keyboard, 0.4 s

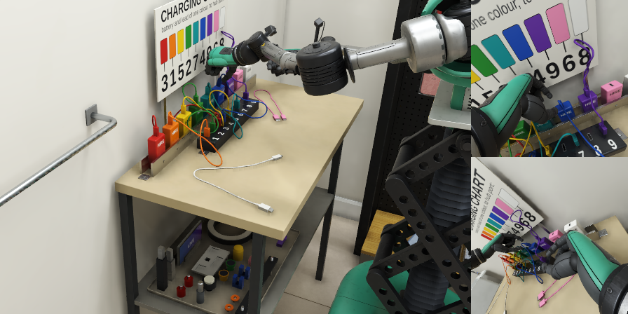R 149 633 1678, -46 17 -87, -87 10 48, 7, tips 15 31 124, 15 63 126, 6 44 74, -10 40 66, -21 39 60. L -26 611 1542, -15 90 41, 87 32 -38, 13, tips 15 -27 125, 15 -66 126, 7 -44 74, -10 -40 66, -21 -39 60. Base. Camera 744, 2 50 87, 100 -4 0

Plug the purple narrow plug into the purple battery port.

R> x1 L> a3 f12 w3 x3 thumb 0 -2 0 index -1 2 0
